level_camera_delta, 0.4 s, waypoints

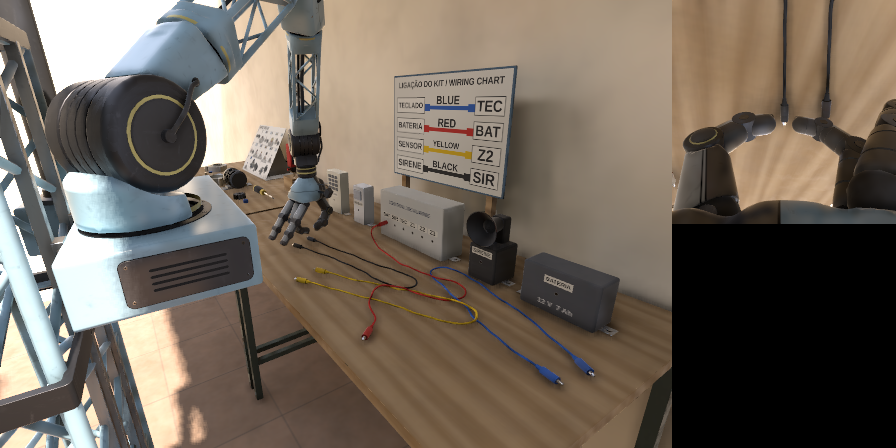R -97 414 1105, 1 100 1, -75 2 -67, 19, tips 0 -22 158, 30 125 157, 0 20 160, -30 125 157. Camera 451, -2 34 94, 100 5 0

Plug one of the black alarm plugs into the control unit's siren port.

R500510500498500501499t500499500i500500500m500500500r500500500
